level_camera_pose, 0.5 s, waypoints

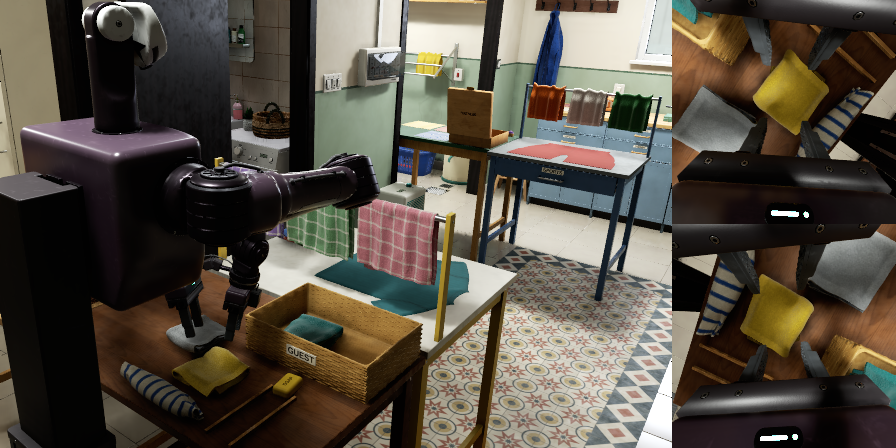R -220 721 1234, -21 98 -4, 11 6 99, 48. L -312 722 1244, 20 98 -10, -11 -8 -99, 48. Base. Camera 839, 1 34 94, 100 -3 0
R445680559479598496511506599048 L422680561520598490489492401048 B500500500

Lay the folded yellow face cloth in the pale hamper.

R437686567487598485458508590048 L416686557520598500543491410048
